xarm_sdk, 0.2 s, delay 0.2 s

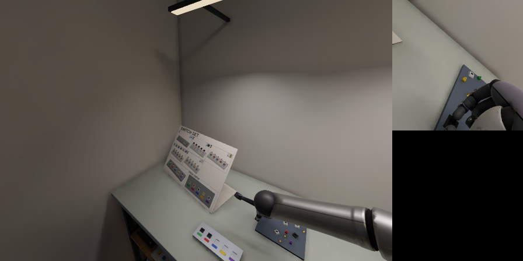R 562 -215 44, 10 10 -99, 73 -68 0, 4, tips 15 26 90, 15 48 92, 5 37 58, -8 34 52. Base. Camera 143 5 562, 93 7 -36, 7 -100 0
arm.set_servo_cartesian([561.7, -214.6, 44.4, 179.8, -8.0, 47.3])
arm.set_gripper_position(45)
arm.move_thumb(14.6, 25.5, 90.5)
arm.move_index(15.2, 48.3, 92.2)
arm.move_middle(5.5, 36.6, 58.3)
arm.move_ring(-8.5, 34.0, 52.2)
base.move(0.0, 0.0, 0.0)

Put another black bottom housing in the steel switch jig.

arm.set_servo_cartesian([510.0, -113.2, 44.4, 179.9, -8.1, 53.6])
arm.set_gripper_position(11)
arm.move_thumb(14.6, 27.6, 89.5)
arm.move_index(15.4, 45.8, 90.5)
arm.move_middle(5.4, 36.5, 58.8)
arm.move_ring(-8.5, 34.0, 53.0)
base.move(0.0, 0.2, 0.0)
